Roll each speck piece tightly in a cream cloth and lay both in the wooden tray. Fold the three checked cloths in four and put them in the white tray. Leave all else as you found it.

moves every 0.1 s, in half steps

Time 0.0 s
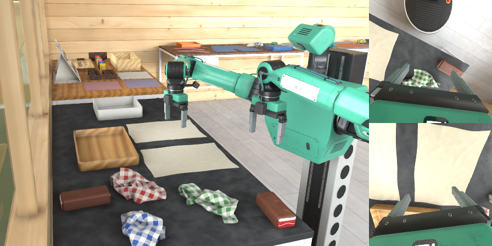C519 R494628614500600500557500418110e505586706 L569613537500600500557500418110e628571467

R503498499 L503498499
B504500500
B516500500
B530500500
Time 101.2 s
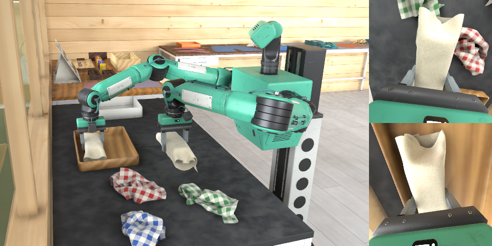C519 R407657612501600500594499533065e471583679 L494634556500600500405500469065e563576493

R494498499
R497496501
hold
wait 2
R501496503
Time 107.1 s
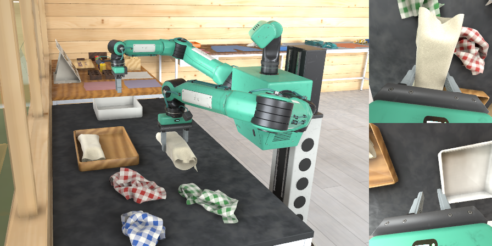C519 R420620707500600500468500595036e497572760 L494634556500600500405500469065e563576493

L479496518499500502500
L457496536498500503500
L439496548498498508500
L423496560497498510500e426488555
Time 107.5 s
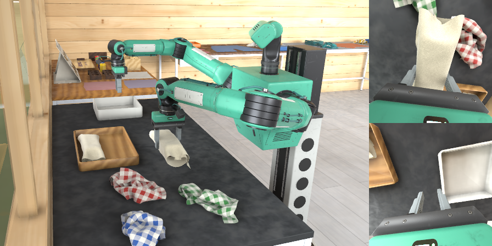C519 R420620707500600500468500595036e497572760 L486634563498600499405497469065e555576498

L416496565497500510500e420488565
L412498568496500511500e422490571
L410498567498498512500
L411498565497498514500
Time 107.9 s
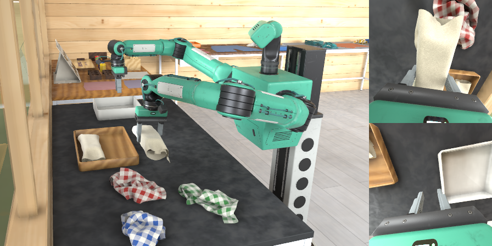C519 R420620708500600500468500595036e497572760 L467635577490599496406490468065e539574512

L411498565497500514500
L410500567497500514500e435506583
L410502567497500514500e440504588
L411506565496500516500e443510590
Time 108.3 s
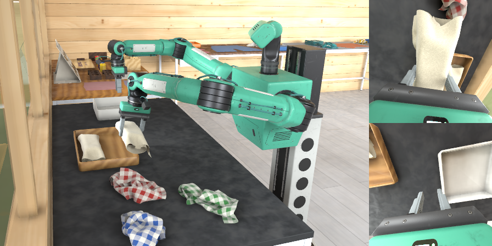C519 R420620708500600500468500595036e497572760 L448636590481598494407480469065e526574529

L410510562495500518500e448518590
L410514562494500519500e453520593
L411518561494500519500
L418522557494500519500
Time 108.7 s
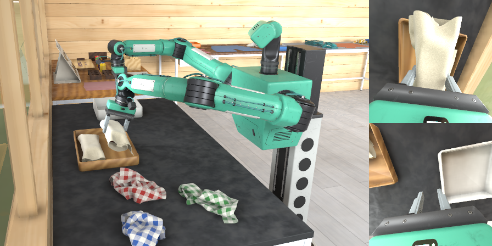C519 R420620708500600500468500595036e497572760 L429640604469595489410467470065e516578548

L427520549495500518500
L448514535497500514500
L469506519
R504496497 L487500507500500504500
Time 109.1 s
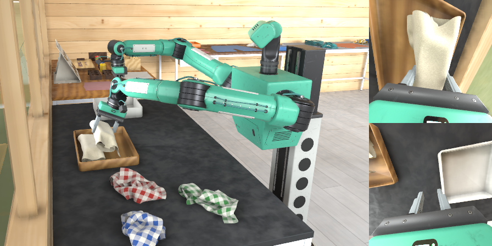C519 R420620708500600500468500595036e497572760 L417644612461591486414459471065e511583560

hold
hold
hold
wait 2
L505494496
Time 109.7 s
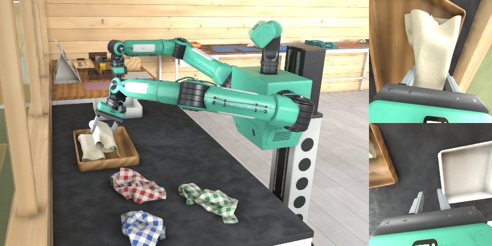C519 R420620708500600500468500595036e497572760 L416644612460591487414458471065e511584561

L506494494
hold
hold
hold
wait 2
